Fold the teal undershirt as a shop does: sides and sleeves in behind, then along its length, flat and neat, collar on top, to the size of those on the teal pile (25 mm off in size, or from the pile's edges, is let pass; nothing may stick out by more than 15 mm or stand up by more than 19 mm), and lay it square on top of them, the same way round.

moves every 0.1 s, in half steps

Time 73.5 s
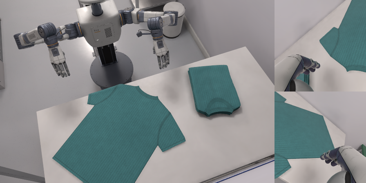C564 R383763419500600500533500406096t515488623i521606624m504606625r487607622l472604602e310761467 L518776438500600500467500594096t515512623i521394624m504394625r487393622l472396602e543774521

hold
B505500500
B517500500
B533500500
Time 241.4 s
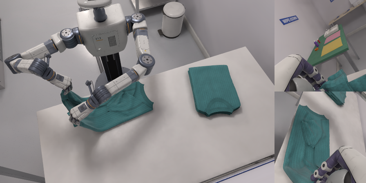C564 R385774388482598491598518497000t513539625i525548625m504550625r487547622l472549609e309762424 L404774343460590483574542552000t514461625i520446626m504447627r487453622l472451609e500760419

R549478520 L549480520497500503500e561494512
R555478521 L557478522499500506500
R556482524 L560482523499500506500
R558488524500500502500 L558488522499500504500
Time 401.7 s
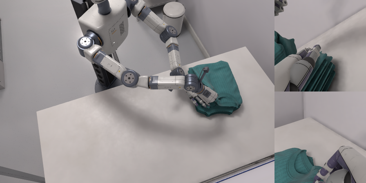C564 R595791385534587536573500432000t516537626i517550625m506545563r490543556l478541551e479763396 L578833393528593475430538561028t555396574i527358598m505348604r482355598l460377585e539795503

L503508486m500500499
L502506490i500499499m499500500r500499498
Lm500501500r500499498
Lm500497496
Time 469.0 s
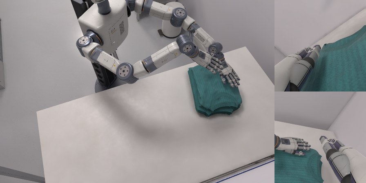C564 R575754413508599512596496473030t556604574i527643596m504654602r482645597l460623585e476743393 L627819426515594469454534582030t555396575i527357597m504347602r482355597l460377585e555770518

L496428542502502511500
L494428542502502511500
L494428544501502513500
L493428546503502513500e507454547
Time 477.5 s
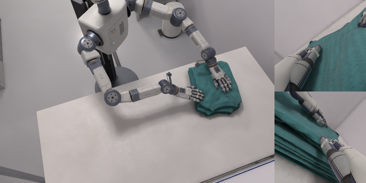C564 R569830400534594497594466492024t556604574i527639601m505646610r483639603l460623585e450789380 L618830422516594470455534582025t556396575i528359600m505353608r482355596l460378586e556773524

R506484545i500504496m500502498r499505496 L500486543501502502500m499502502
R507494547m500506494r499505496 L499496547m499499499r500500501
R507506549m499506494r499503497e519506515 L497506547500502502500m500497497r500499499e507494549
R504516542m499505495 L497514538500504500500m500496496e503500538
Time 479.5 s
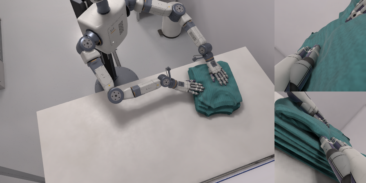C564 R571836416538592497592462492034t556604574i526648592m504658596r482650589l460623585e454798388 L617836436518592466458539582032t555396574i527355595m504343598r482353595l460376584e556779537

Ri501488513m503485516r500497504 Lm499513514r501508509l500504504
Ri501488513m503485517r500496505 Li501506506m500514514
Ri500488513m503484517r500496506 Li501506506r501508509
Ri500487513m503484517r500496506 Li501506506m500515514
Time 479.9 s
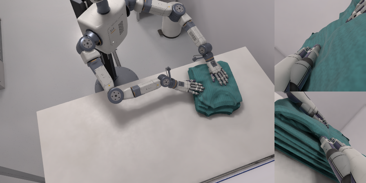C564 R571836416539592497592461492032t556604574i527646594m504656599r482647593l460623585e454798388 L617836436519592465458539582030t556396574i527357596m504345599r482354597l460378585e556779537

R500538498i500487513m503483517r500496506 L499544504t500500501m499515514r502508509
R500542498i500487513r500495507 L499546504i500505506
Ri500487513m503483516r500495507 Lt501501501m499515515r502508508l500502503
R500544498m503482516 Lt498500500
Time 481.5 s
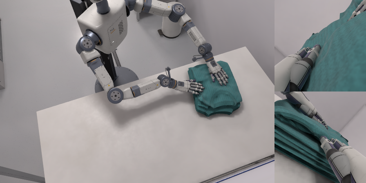C564 R571836416541591497591459492030t556604574i527643597m504654601r482645597l460623585e453799388 L617836436519591464458541581030t556396574i527357597m504346601r482355597l459376585e556780537

Ri501487513m503482517 Ll500501500
Lt501500500m499519517
Ll500502501
Lt501501500i500504504m499520517r502508508
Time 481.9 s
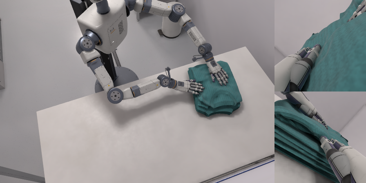C564 R571836416541591497591459492030t556604574i527644597m505654602r483645597l460623585e453799388 L617836436519591464458541581030t556396574i527357597m504346601r482355598l460377584e556780537

Lt501501500l501502502
R498542500m502481516r500495507 L501544504518502512500t500501500m499520518l501502503
R498532500501500523500 L501536504t499500500
R499520498502500525500i500487512 L499524504518502512500
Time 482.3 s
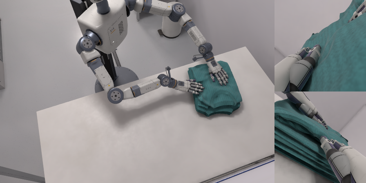C564 R571834416539592497592461492028t556604574i527642599m505652604r482644599l460623585e453798388 L617835436518592466459539582030t556397574i527358598m504347602r483356599l460378586e556779538

R499510498i500488510r500495505 L499512506517500514500t499499500i500503504l500501501
R498504500501498521500m502484514r500495505 L500504508517500514500i500502503
R499500506500498518500i500492506m502486512r500496503 L501498513r501505505
R499496520500500516500i500495504m501489510r500500499 L504496526511502507500i500501500m499516513r500503503l500499499
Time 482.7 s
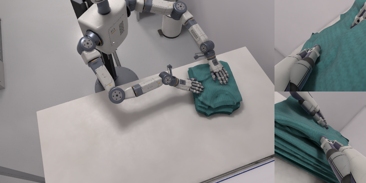C564 R571831416533594497594467492022t556604574i526635604m505647609r482639604l460623585e455794386 L617831438514594470458533584025t555396574i527360601m504352608r484360603l460379587e557774538

R500494535i500498502m501491507r500502497 L507494539509502506500i500498498m500514511r500501501
R503496546i501500500m502494505r500503496 L512496546507502506500i500497496m500510508r499500500l500498499
R505500550i501503498m503497502r500504496 L513502548i500497497m499507506r499498498
R504508552i502504497m503500500 L513512550503502503500m499504503r499497497
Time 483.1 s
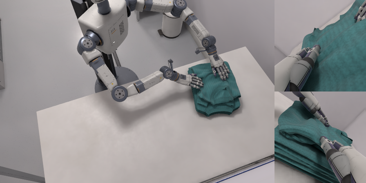C564 R571829425530595497595470491022t555604574i526637603m504644611r482644598l460623585e459794389 L619829447513595472459531586025t555396574i527357597m505355611r483359602l460377585e557773545

R505518550i502504496m503502498e520504519 L513518550m498502501r499497497
R503524540i501504496m503503498 L511526542m498501500r499497497
R503528530i501503496m503502499 L508532529501500502500m498501501r499498498
R502536517i501502497m503500500 L507538516m497502502r499499499
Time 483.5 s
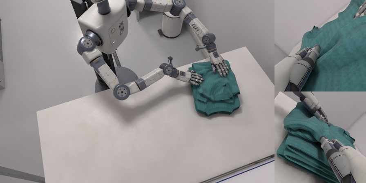C564 R571832432531595497595469491029t555604574i526643597m504653602r482645597l460623585e462796393 L620833453513595471460532586029t555396574i527356597m506348603r483354596l460377585e556776550

R502540509i501501499m503498502 L506542510m497503504e498512491
R501542504i502500501 L504544507t501500500
R503542505m504494506 L505546505r499503503l500500499
R505542505i502496505m505493508 L505546503i499503503m496508509l500501499
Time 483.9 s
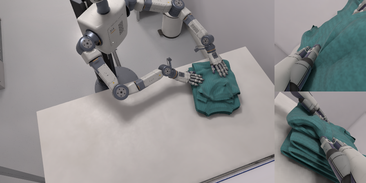C564 R571835432534594497594466490034t555604574i526647592m503658596r481649593l460623585e461799394 L620835454515594469461534585032t556396574i527354593m506343598r483351593l460377585e556779550

R505542503i502495506m505491511r501495506 L505546505t501501501i499504504m496510510r499506506
R503542503i502494507m505489513r502494508 L505550505i499505505m496511511r499507507l500501499
R503544503i502493509m506488514r502493509 L507552506i500505506m496512512r499507508l500501499
R505548503i503492510m506486515r502491510 L506556508t500500501i500506507m496512513r499508509l500501499
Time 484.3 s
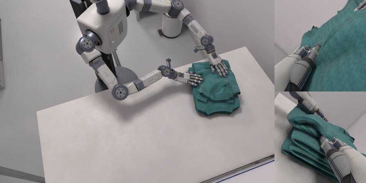C564 R571836432536593496593463490034t555604574i526648591m503659595r481649592l460623585e460800395 L620836453516593467461537585033t557396574i527354593m505343597r482352593l460377585e555781550

R505550503i503490511m506485516r502491511 L504558507514500511500m496513514r499508510l500501498
R503550503i503491511m506484517r502490512 L504558507t500501500i499507508m496514515r499509511l500500497
Ri503489512m506483518r502489512 Lt498500501i500508509m496515516r500510512l500499496
Ri503488513m506482519r502488513 Lt499500501i500509510m496516517r500511512l500500498
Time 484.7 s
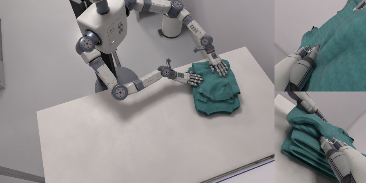C564 R572837432538592496592462490033t555604574i527647593m503658596r482648593l460623585e460801395 L620836453516593466462538584033t555396574i527354593m505343597r482352593l460375581e555782550

Rm506481520r502487513 Lm496517518r500512513
Ri502487513m506480519r502487513 Li500510511m496518518r500513513
R501552504m506480519r502487513 Lt500501501i500510511m496518518r500513513l500500502
R501554504503496523500i502487513m506479519r502487513 L506558508t501501501i500510511m496519518r500513513
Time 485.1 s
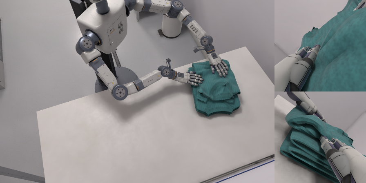C564 R572836432539592496592461491032t555604574i527645595m504656599r482646595l460623585e460801395 L620836453517592466462538584032t555396575i526355595m505344599r482353595l460376581e555782550

R501554504m507479519r502487513 Lt500501500i500510511m496519518r501513513l500501503
Ri502487513m507479520 L504558507m496519518r501513514l501502503
R501552504i502487513m507478520r502486514 Li500510511m496519518r501514514l501502504
Ri502486513 L506556508i500511511m496520518
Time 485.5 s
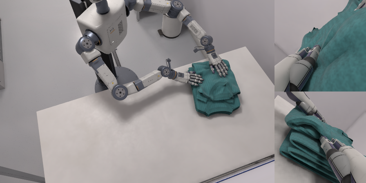C564 R572836432539592496592461491031t555604574i527644596m504655600r482645597l460623585e460801395 L620835453517592465462539584031t555397574i527356596m505345601r482354596l460377584e555782550

R499552504m507478519 Lt499499501
Rm507478519r502487513 Lr501514513
Rm506478519 L504558509t500499500m496519517l500501501
R499552506m506478519 L504558509
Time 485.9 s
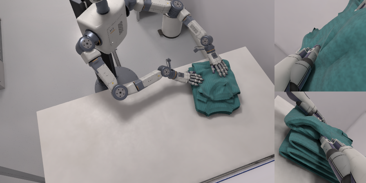C564 R572835432539592496592461491029t555604574i527643597m504654601r483645598l460623585e460801395 L620835453517592465462539584029t556396575i527357598m505347602r482355598l460378586e555782550

Lt501500500
Ri501489511m506478519 L504556509t499499500i500509508
R499552504r502488511 Lt499500500
Ri501489510
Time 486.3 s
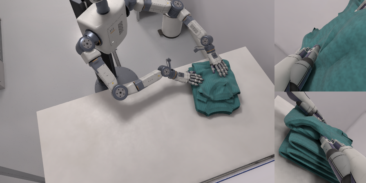C564 R572835432538592496592461491029t555604574i527642598m504653602r483644599l460623585e460801395 L620835453517592466462538584029t555396574i527358598m505347602r482356598l460378586e555782550

Rm506478518 Lt501500500i500508508l500500499
Ri501490509 Lr502512512
Rr501489510
R499554506i501491509 Li500508508
Rr501490509 Li500507508
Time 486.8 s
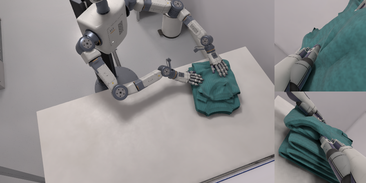C564 R572835432538592496592462491029t555604574i527642598m504653602r483644599l460623585e460801395 L620835453517592466462538584029t556396574i527357597m505347602r482355598l460378585e555782550

Ri501491509 Lm495519516r502512511
Ri501491508 Li500507507l500500501
Ri501492508
Rr501490509
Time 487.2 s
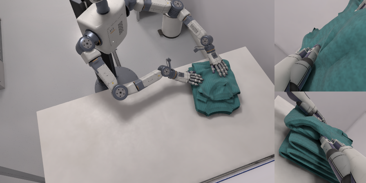C564 R572835432538592496592462491029t555604574i527642598m504653602r482644598l460623585e460801395 L620835453517592466462538584029t556396574i527357598m504347602r482356598l460377585e555782551

Rr501491509
hold
Ri501492508m507479517 Lm495518516
hold
R500550502 L504554507i500506506
R500544502501496521500i501492508 L503550507513498513500r502511511
R500540500500496518500m506479518 L503544505512498511500l500500499
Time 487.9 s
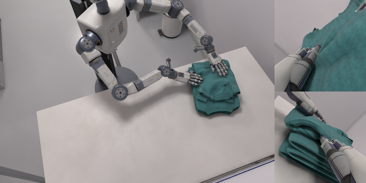C564 R572835432538592496592461491029t555604574i527643598m505653602r483644598l460623585e460801394 L620835453517592465462539584029t556396574i527357598m504347602r482356598l460377585e555782551

R500536500500496516500r501491509 L501540504512500511500
R498532500500496516500 L501536504510500509500m495517515r502511510
R498530500501496515500i500494506r501493507 L499532504508498508500i501504504r502510509
R498526500499496512500 L500528502508498508500m496516513l500500501
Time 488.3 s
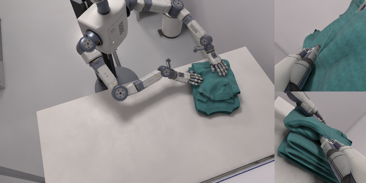C564 R572834431539592496592461493027t555604574i527641600m506651605r484642601l460623585e459800394 L620834452518591463462541583027t556396574i526359600m503349605r482358600l460377584e555782552

R497522497i500495504m505483514r500495505 L500524502506500508500m497514512r502508507
R497522497502498511500i500496503 L498524501i501502502m497513511r502507506
R497524497i500498502m504485512r499497503 L498526501i501501501m497511510r503505505
R497524495i499499502m503486512r499498502 L499524498i501500500m498511509r503505505
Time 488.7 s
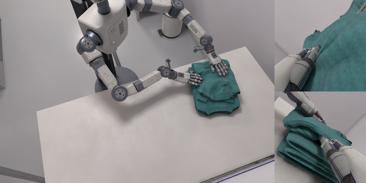C564 R572834431539592496592460494026t555604574i528640600m507650606r484642601l460623585e458800393 L619834452517591463461541583026t556396574i527360600m503350606r482358600l460377585e555782552

R498524491i499499501m503487511r498498501 L499524496i501499499m498510509r503504504
R498524489i499499501m502488510r498499501 L500524492m499509508r503504504
R497524485500500510500i499500500m501488510r498499501 L498526489i501499499m499508507r503503503
R498524483m500489510r498500500 L497524487i500499499m499507507r502502503
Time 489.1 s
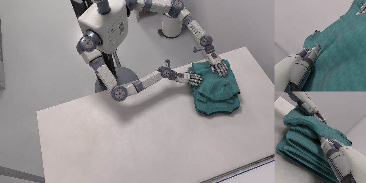C564 R571834430539592496592461495027t555604574i528642599m508651605r483643600l460623585e458800392 L619834451517591462461541582027t556396574i527358598m502350606r483358600l460377585e555782552

R498522481i498500500m499489510 L498524483i500499499m500506506r502502502
R501522480i498500500m498490510r497500500 L498524481i500499499m501506506r502502502
R501522478m497490510 L500522482m502506505r501502502
R499520477i499500500m495490510 L500522482509502504500m502505505r501502502
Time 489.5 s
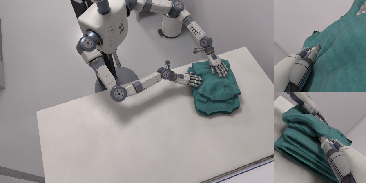C564 R571834428539592496592461496029t555604574i526643597m510652604r482644598l460623585e457799391 L619834449517591463460541582028t556396574i527357597m502349605r484356599l460377585e555782550

R500520475m494490509r498499501 L498522481m503505504r500502502
R502520476m493490509 L498520481m503504504r500502502
R502520476m492491509 L496520481m504504504r500502502
R502518476m491491509r498499501 L497520479
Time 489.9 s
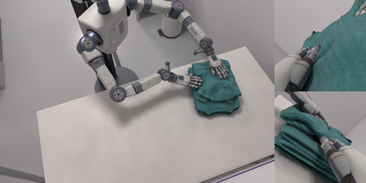C564 R571835426539592496592461496029t555604574i526643597m508652603r482645598l460623585e456799390 L619835447517591463460541582029t556396574i527356597m502348603r483356598l460377585e555782547

R500518475m491491509 L498520481m505504504r500502502
R500518475i500499501m492491509r499499501 L498518481m505503504l501500499
R502518476m493491508 L496518481
R502518476m493491508 L496518481r499502503
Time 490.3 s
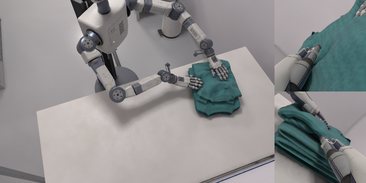C564 R571835423538592496592461496029t555604574i526643597m505652603r482645598l460623585e456798389 L619835444517591463460541582030t556396574i527356597m504347602r483355597l460377584e555782545

R500518475 L496518481
R500518475i501499501r500499500 L498518481i499500500l500500501
R500518475m495492508 L498518481
R501518478 L496518481m504505505l500501501
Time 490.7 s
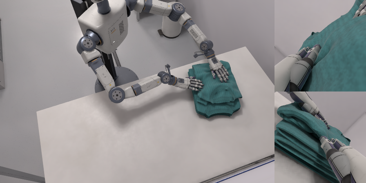C564 R571835420538592496592462496030t555604574i527644596m503653602r482645597l460623585e455798388 L619835442517591463460541582030t556396574i527356596m504346602r482355597l460377585e555782543

R501516480 L498516483l500501501
R501516480r500499502 L498516483i500501501
R501516480i500499502m496492508 L496518483
R500518482 L497518485
